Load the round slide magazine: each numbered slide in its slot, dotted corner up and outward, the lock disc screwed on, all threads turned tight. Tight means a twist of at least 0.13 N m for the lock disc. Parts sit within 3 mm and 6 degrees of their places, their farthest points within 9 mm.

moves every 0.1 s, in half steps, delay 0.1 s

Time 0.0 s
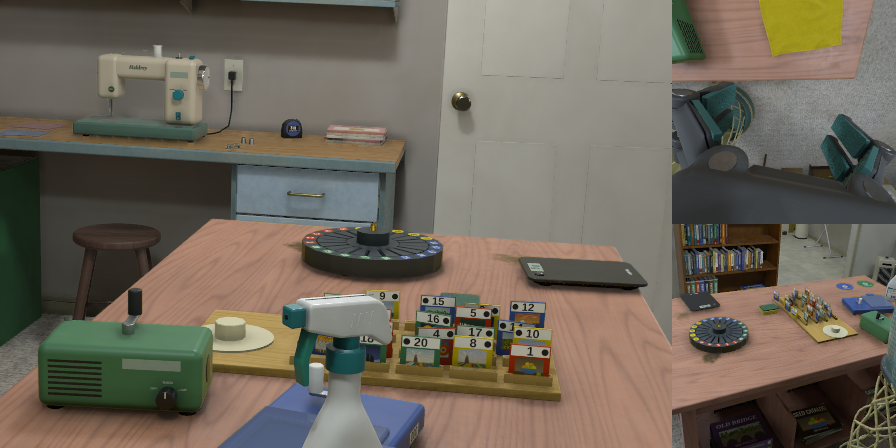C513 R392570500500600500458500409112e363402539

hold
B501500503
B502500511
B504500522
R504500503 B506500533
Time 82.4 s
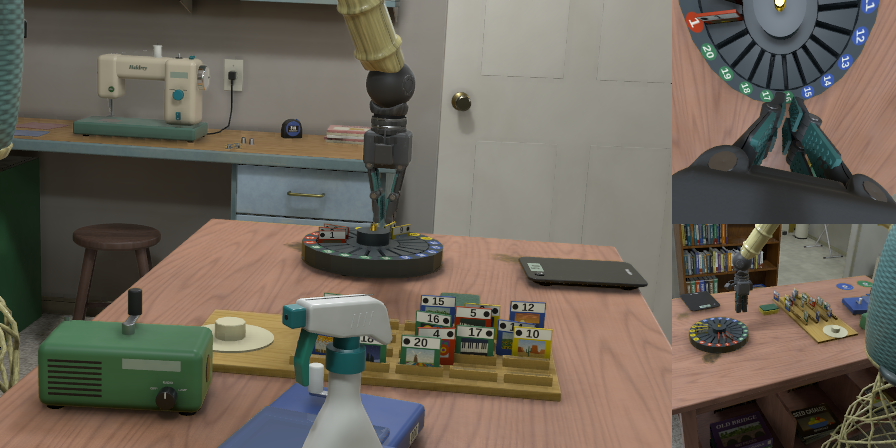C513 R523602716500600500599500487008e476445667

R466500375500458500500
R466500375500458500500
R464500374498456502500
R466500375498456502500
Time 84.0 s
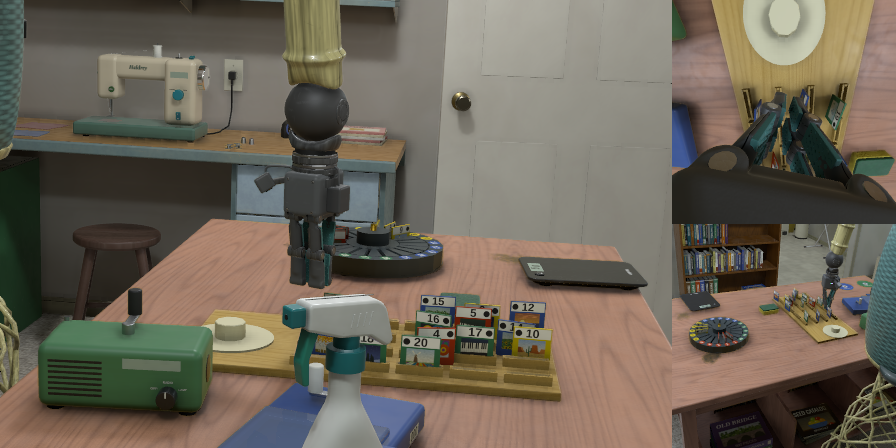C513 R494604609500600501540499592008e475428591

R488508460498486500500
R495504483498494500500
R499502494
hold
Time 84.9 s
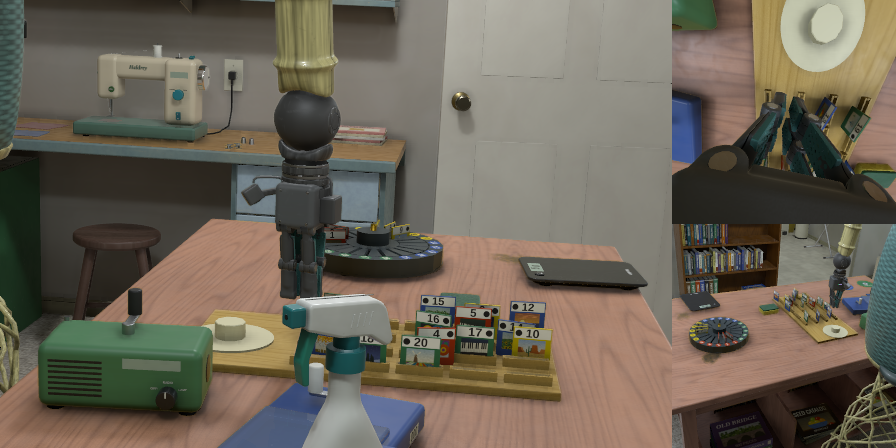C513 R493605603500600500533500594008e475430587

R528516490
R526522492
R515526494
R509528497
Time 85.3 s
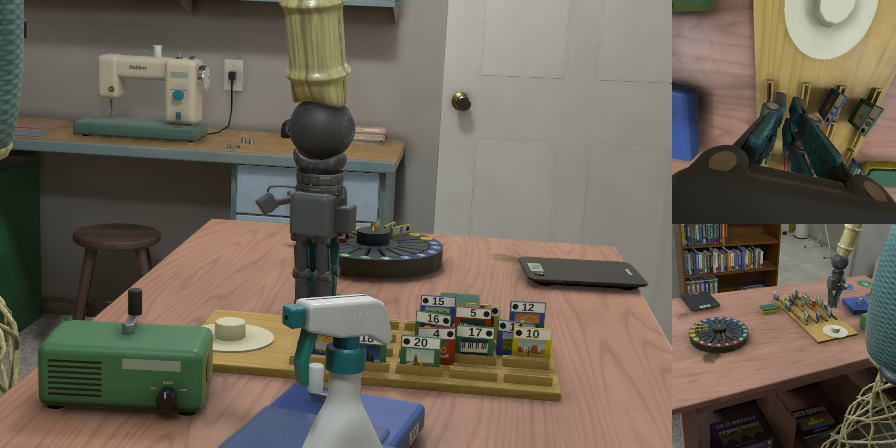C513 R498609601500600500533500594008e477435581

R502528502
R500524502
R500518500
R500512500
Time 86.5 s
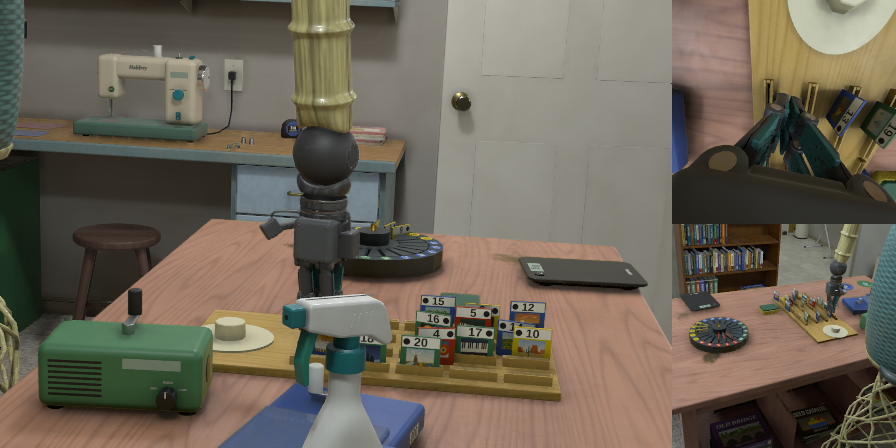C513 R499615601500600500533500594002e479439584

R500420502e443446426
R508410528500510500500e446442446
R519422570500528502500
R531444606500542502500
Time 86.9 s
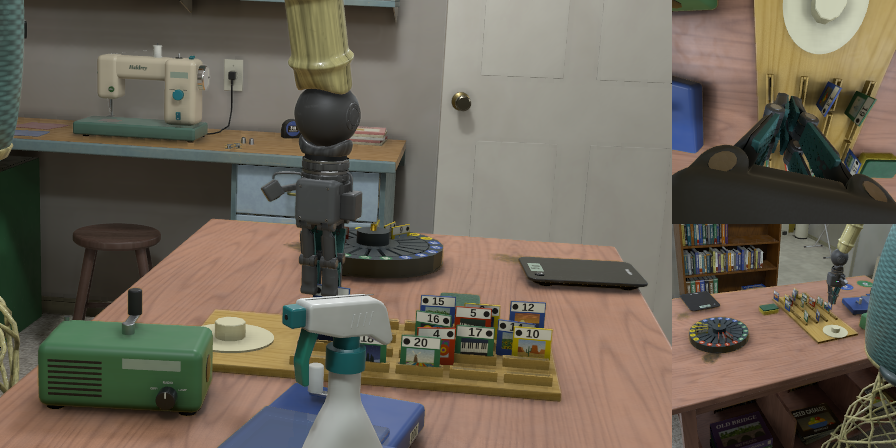C513 R500598605501600501539499592002e470427577

R538468626500552500500
R538484628500558500500
R536492628500562500500
R538496626502562498500
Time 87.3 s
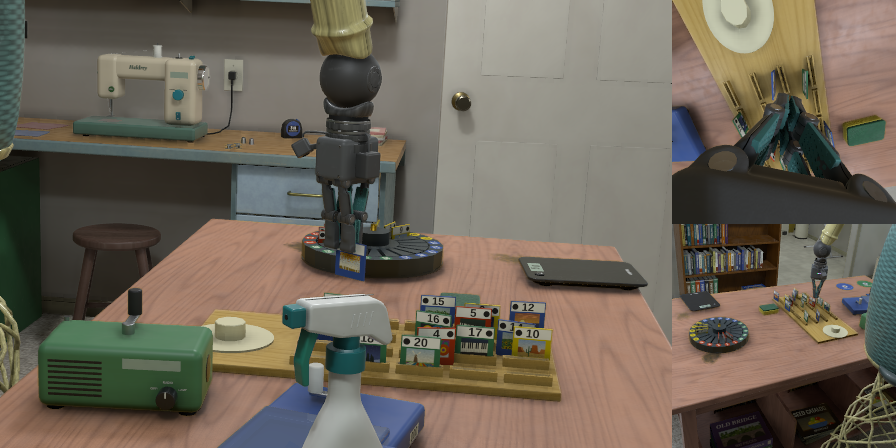C513 R508592631500600499573501569002e474424601

R538498626502560498500
R538500628500558500500
R538500628500560500500
R538500628502560498500
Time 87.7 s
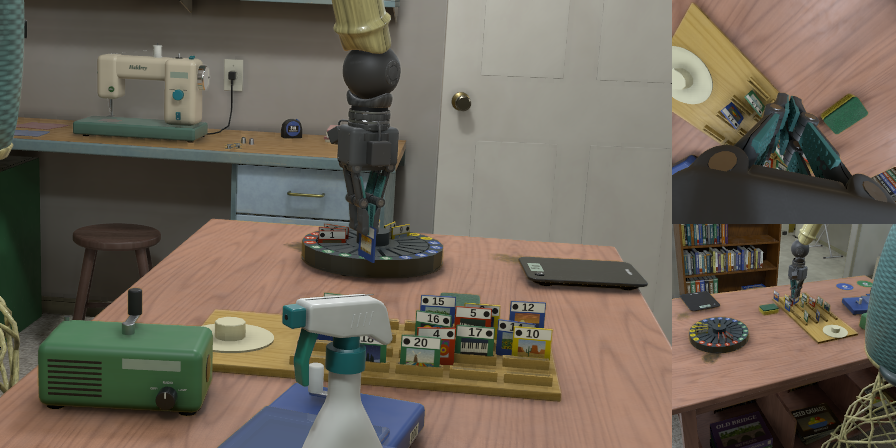C513 R516592659499600499596501529002e477427627

R540498628502560498500
R538498626500560500500
R538498626500560498500
R538498628500560498500
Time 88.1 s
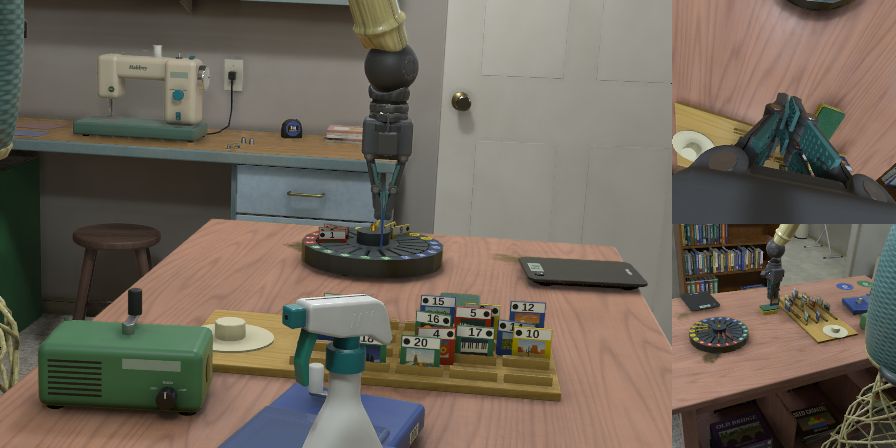C513 R525592687499600499599501483002e475433651

R536500626502560498500
R538500628502560498500
R538500626500560498500
R538502626500560500500
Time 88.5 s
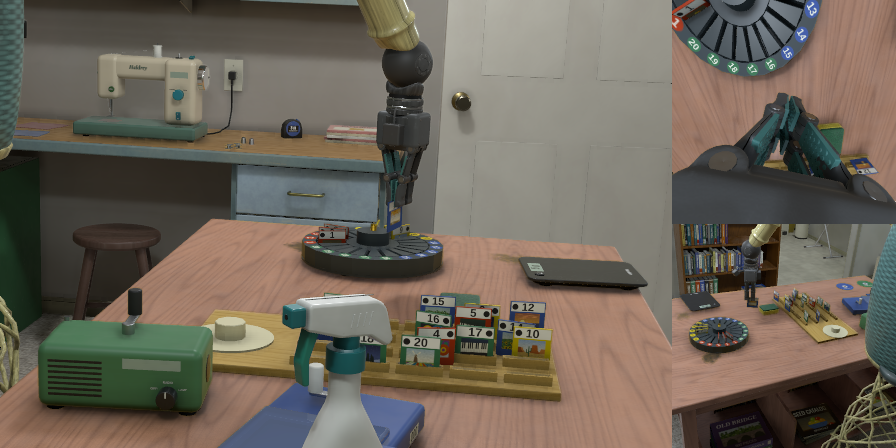C513 R533592715499600500581500441002e471442673

R538504628500560498500
R538510624500560498500
R537518618502558498500
R532528599502550498500
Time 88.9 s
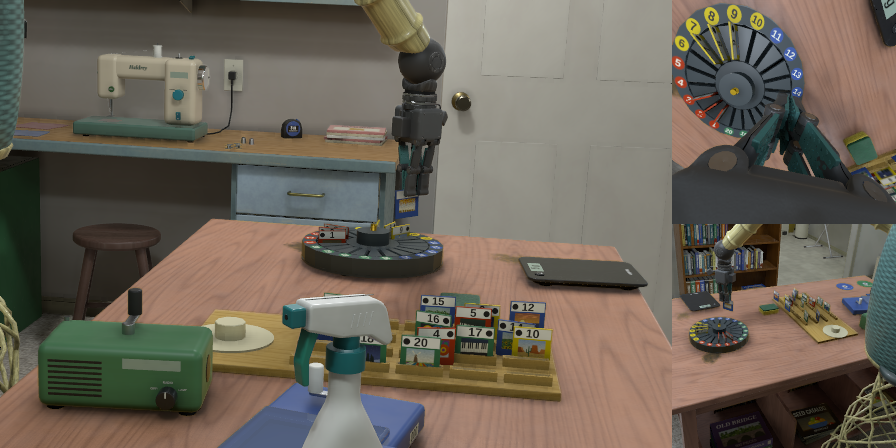C513 R541594743499600499546500411002e467460692

R522540573500542498500e498588536
R513542543501530496500e508566513
R508534511501520496500e511536498
R505518497502510498500
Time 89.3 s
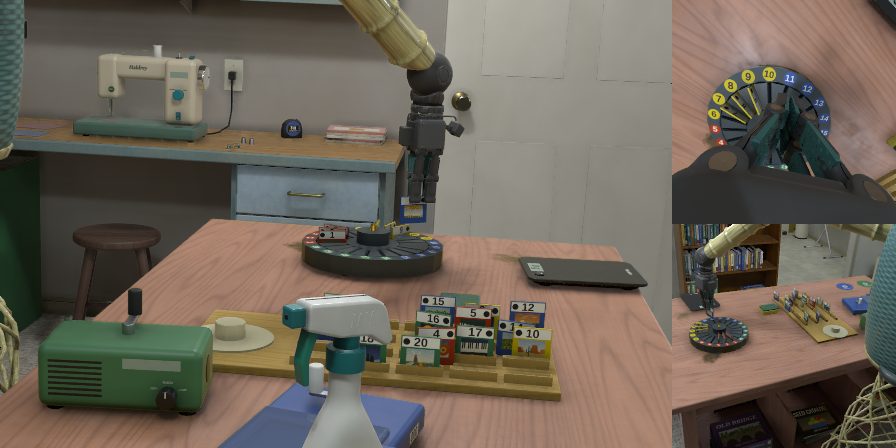C513 R545602758500600499519500402002e467475697

hold
R500500498500500500500
R500500498
hold
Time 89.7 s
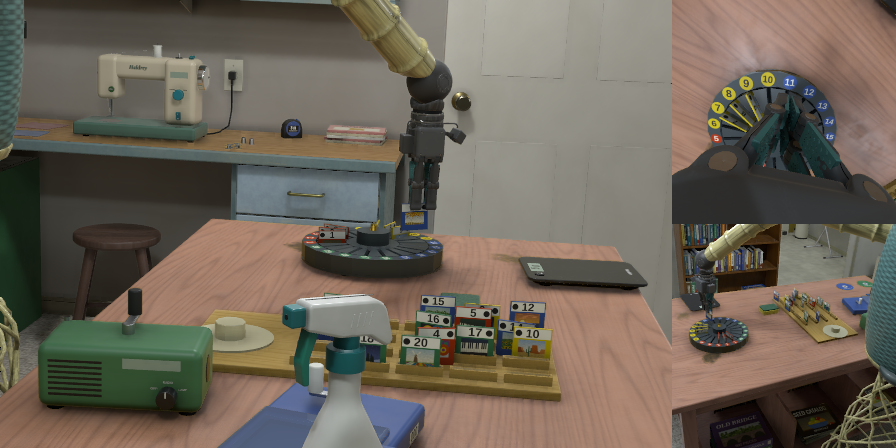C513 R545603757500600500516500401002e468476697

hold
hold
R500498498
hold
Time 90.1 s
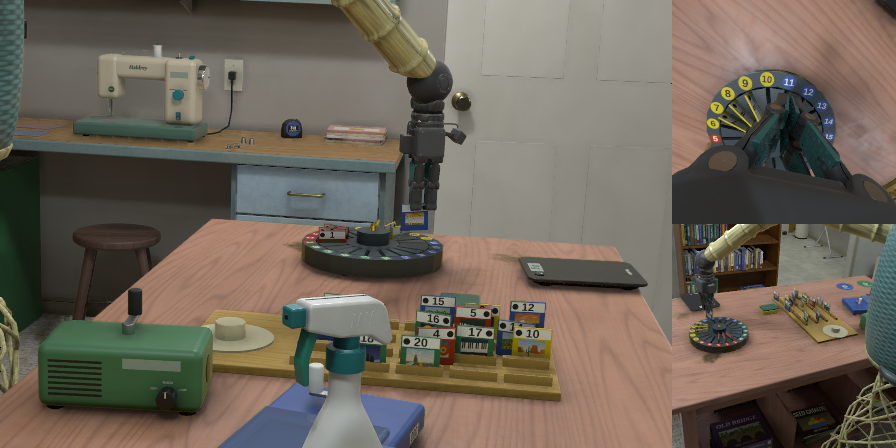C513 R545603757500600500516500401002e468476697

R500500498
hold
hold
hold
R500502500500500502500
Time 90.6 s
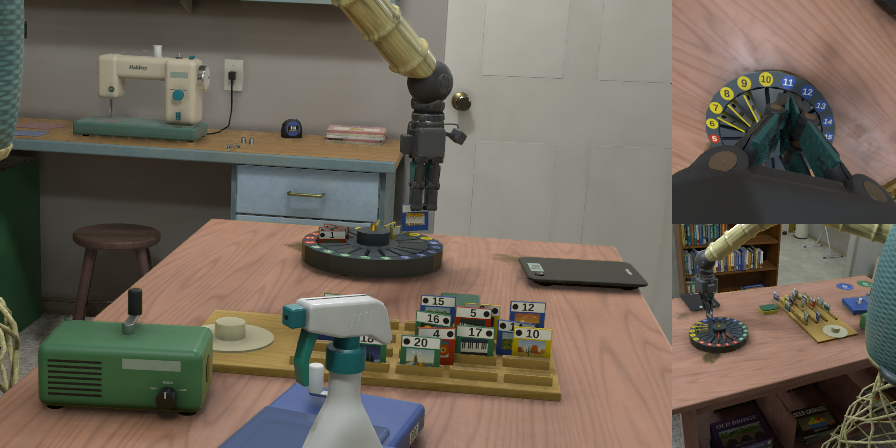C513 R545603757500600500517500401002e468476697

R500506500499500504500
R500510500499500504500
R500512500499500504500
R500512500499500504500
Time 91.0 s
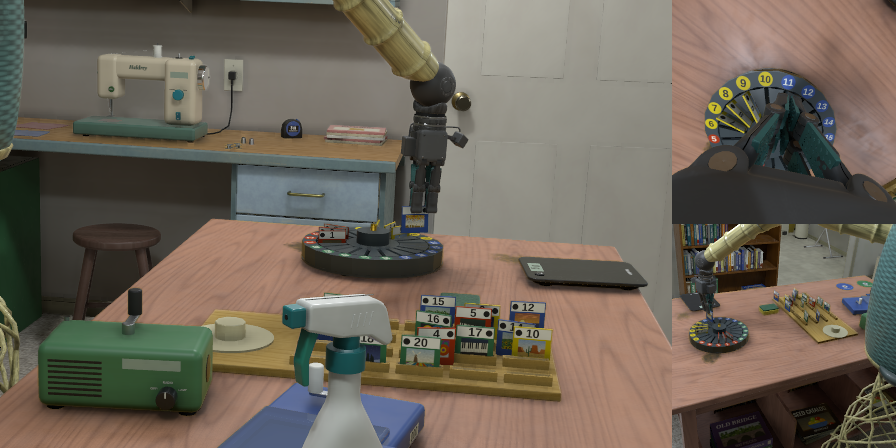C513 R545605757497600500516500401002e469479696

R500510500499500504500
R502510500
R500510500500500502500
R498512500
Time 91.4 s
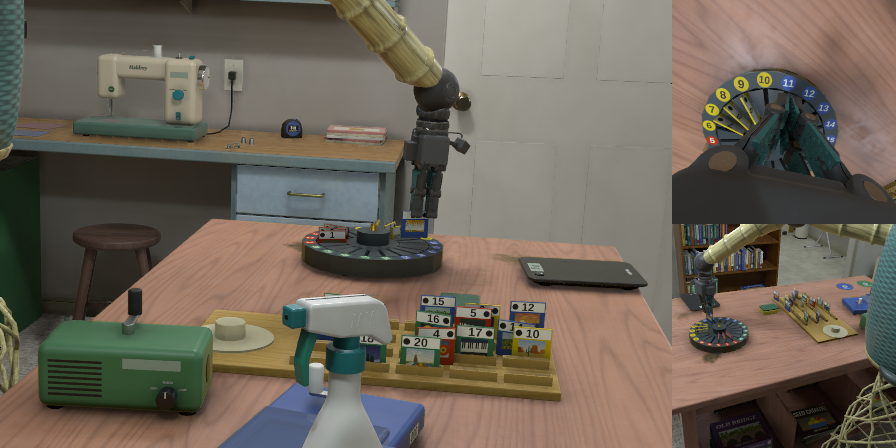C513 R546608757495600499516500401002e470483696

R500512500
R500510500
R500510500
R500510502
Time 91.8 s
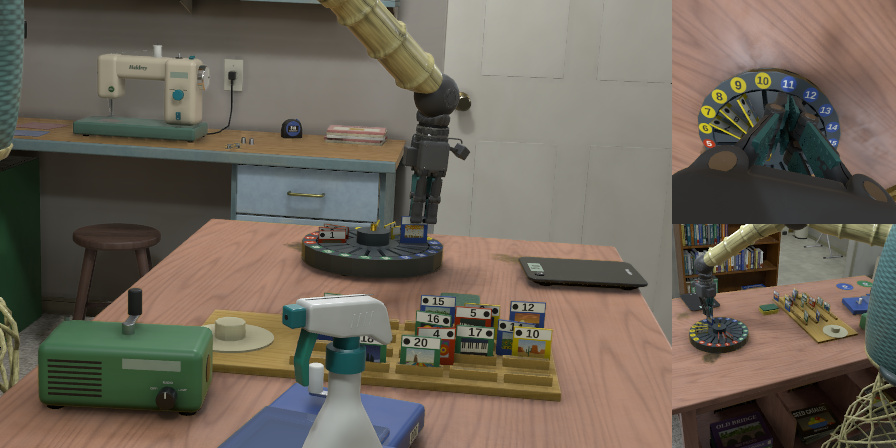C513 R546610757495600499516500401002e470485696

R500510500
R498512500
R498512500
R500510500
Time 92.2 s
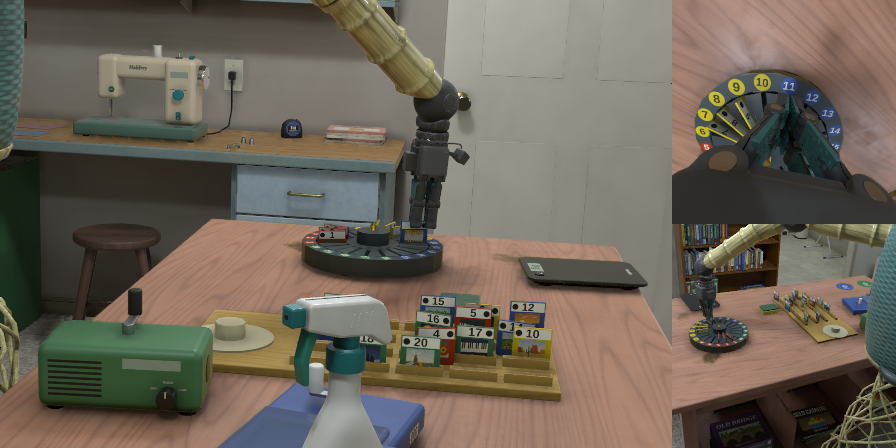C513 R546613757495600499516500401002e470487696

R500510500
R500510500
R500510500
R500510500
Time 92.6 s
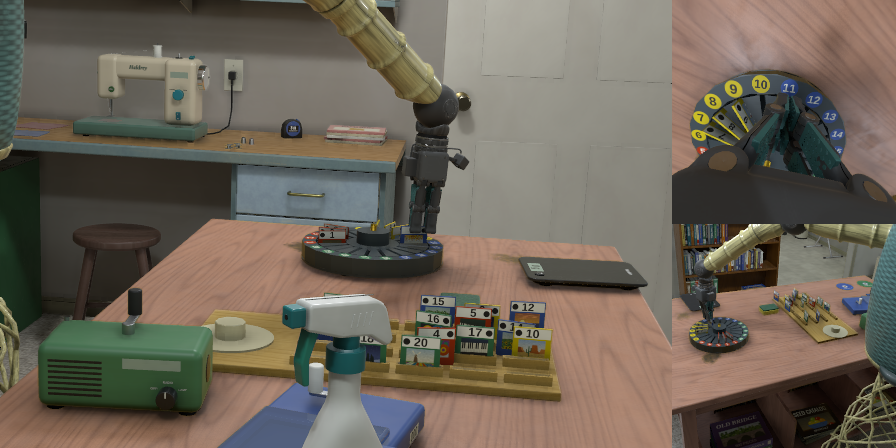C513 R546615757495600499516500401002e471490696

R500512500
R498512500
R498510500
R500508500
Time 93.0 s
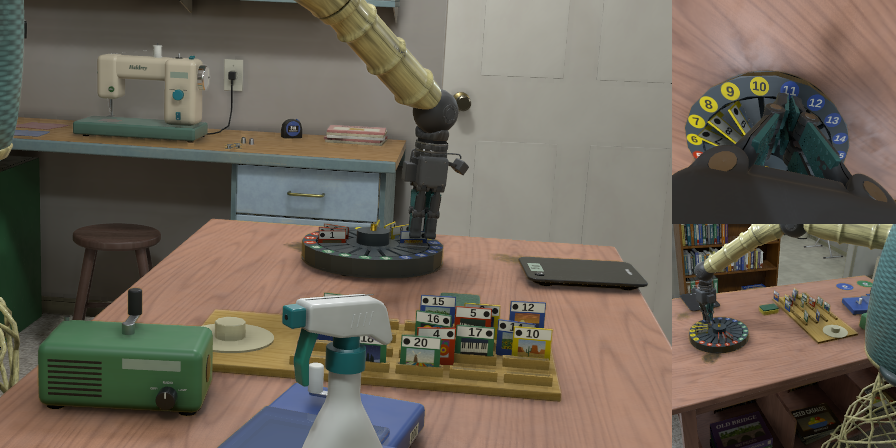C513 R546617757495600499516500401002e471492696

R500512500
hold
R500502500
hold
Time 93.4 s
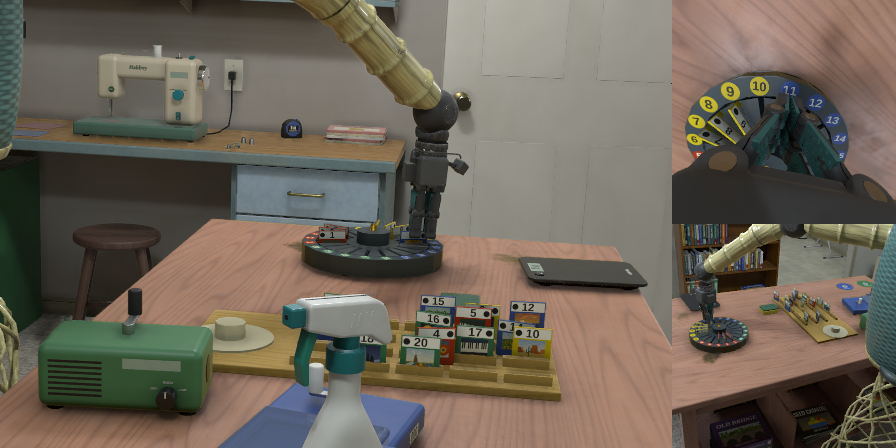C513 R546617757495600499516500401002e471492696

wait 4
R500500500
hold
hold
hold
R500500500500500500510
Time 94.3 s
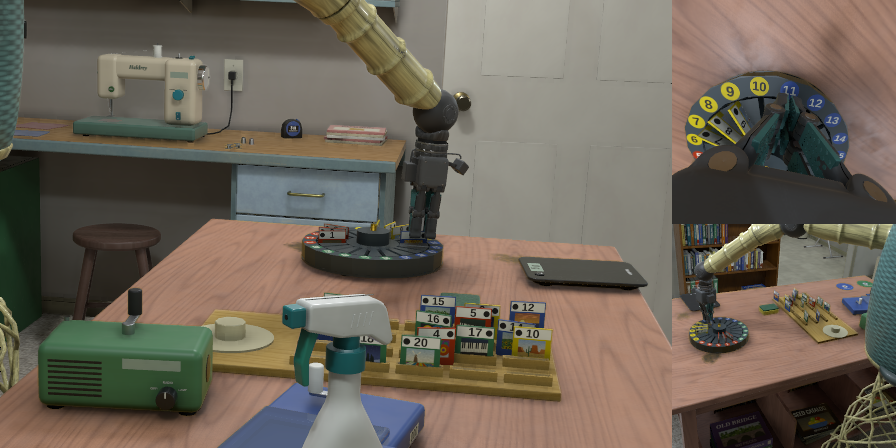C513 R546617757495600499516500401002e471492696

R500500500500500500503
hold
hold
hold
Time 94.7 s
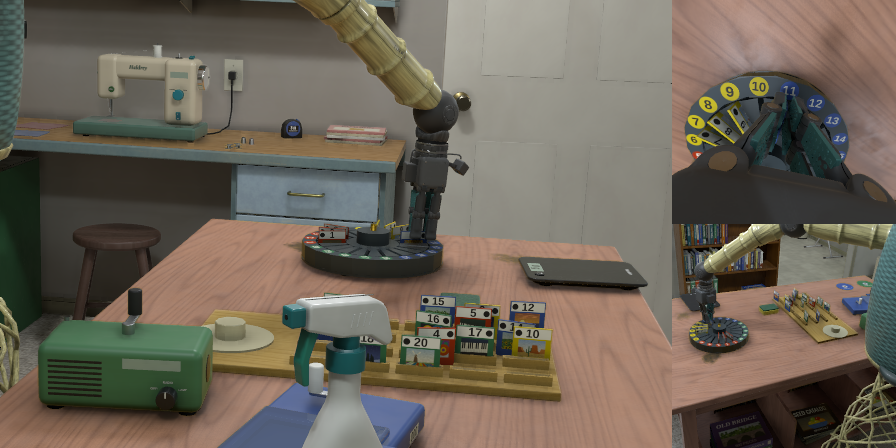C513 R546617757495600499516500401008e471492696

R500490500
R500480500
R500462488500496500500
R503448470500488500500
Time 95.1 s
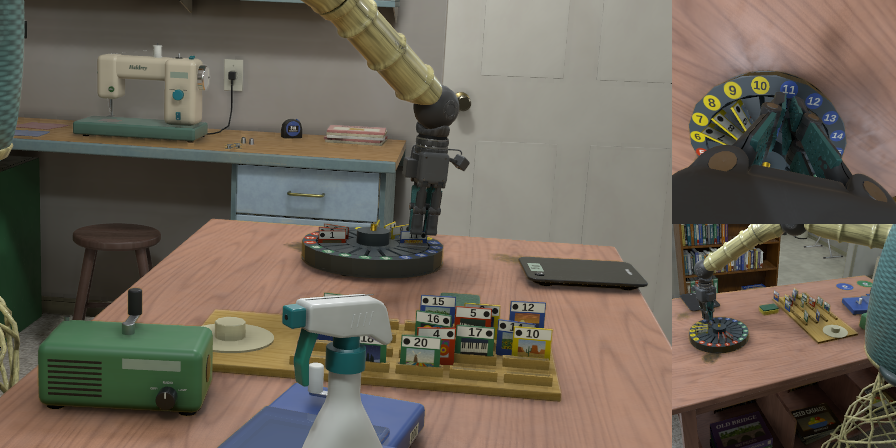C513 R546613756495600499518500402008e471487695

R511446447502470500500
R513460423502450500500
R518476404502434500500
R520484392502424500500
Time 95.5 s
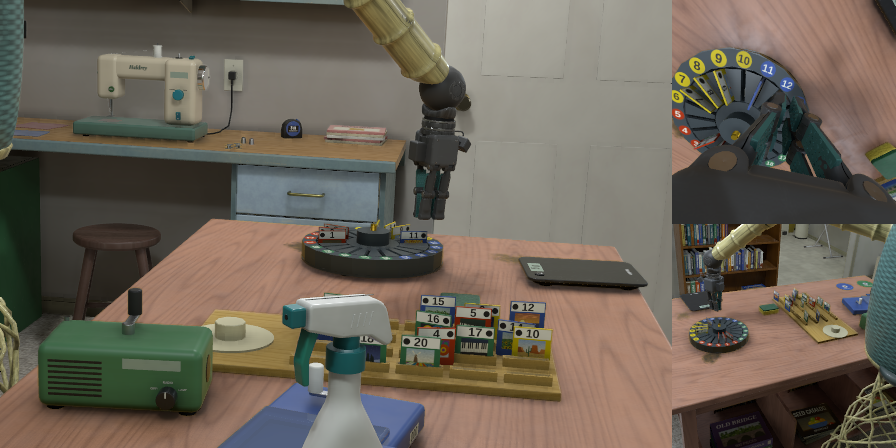C513 R549604740496600499550501414008e475471685

R521488388504420501500
R519492386504418501500
R519496384502416498500
R519500386502418498500
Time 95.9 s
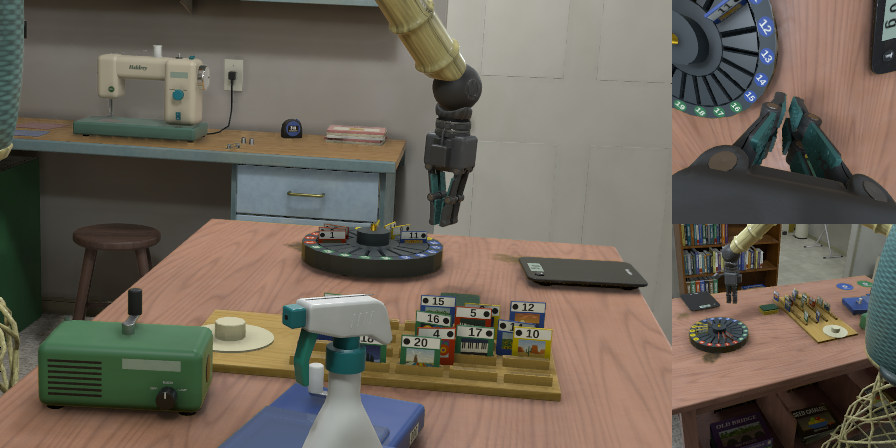C513 R553603715497600500591503460008e484462663

R521498388502418500500
R521500386502418500500
R521500386502418500500
R519500384500418498500
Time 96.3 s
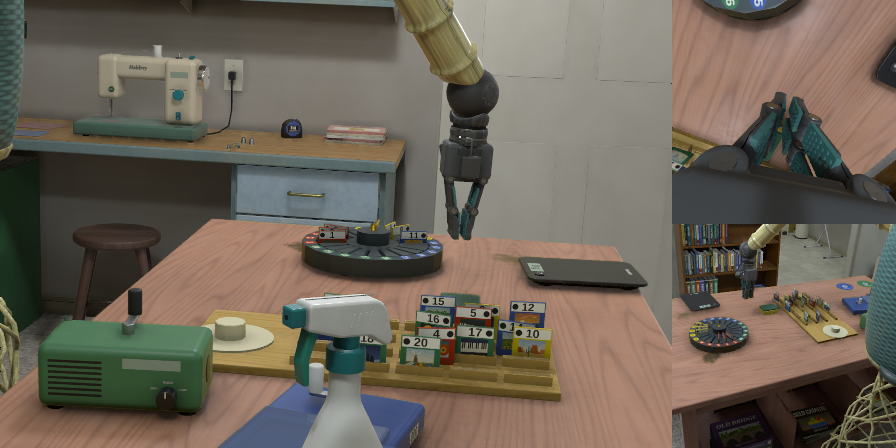C513 R558602690497600500598503521008e490460639

R519498388500418498500
R519500388502418500500
R521502388502418500500
R521504386500418498500
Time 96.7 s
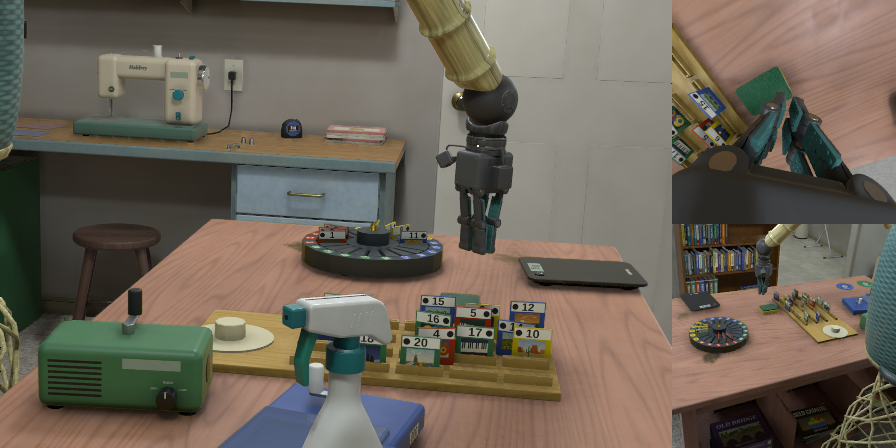C513 R562603665498600500567501574008e493462613

R518502393500424498500
R516502405500432498500
R513504423500442498500
R510506437500454500500e494522438
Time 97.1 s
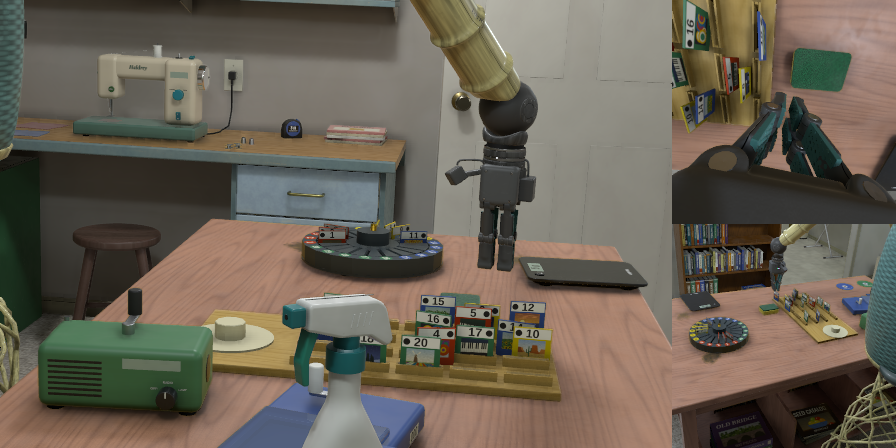C513 R566603644500600500520500598008e492465593

R507506459500468500500e497518459
R504508476498480500500e496510477
R502504490498490500500
hold
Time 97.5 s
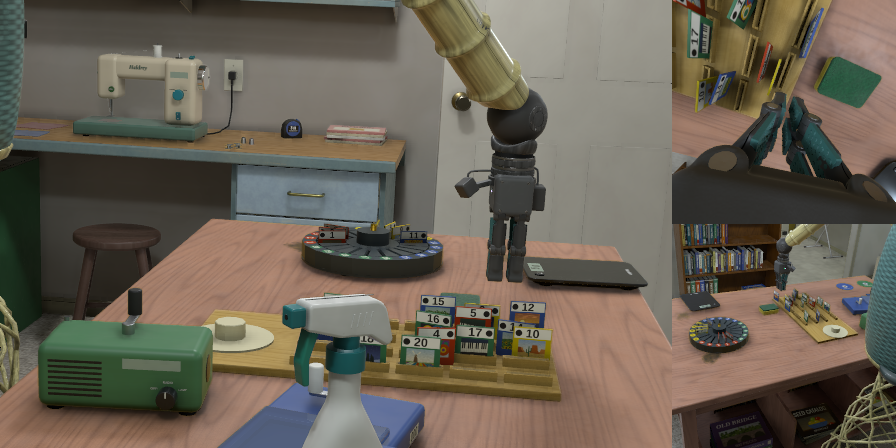C513 R567605637500600500503500600008e491469587

hold
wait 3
R497498504
R497498506
hold
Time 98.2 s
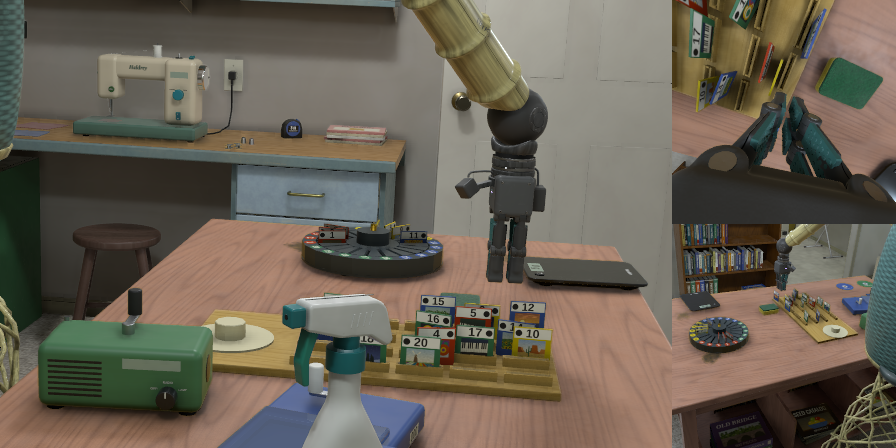C513 R567605637500600500503500600008e491468587

hold
R498500500
hold
R504500501
R512502502
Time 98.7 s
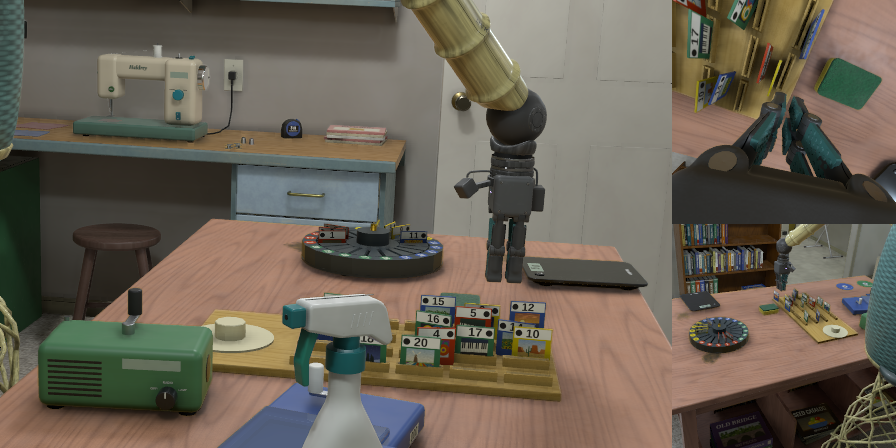C513 R567605638500600500503500600008e491469587

R520508501
R526516502
R524524502
R514528502
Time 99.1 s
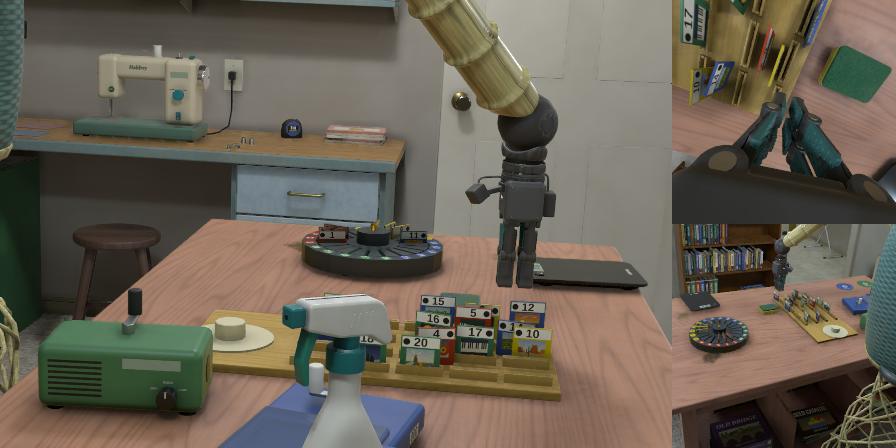C513 R572609638499600500503500600008e493474590

R506526501
R500526500
R498524502
R498520502
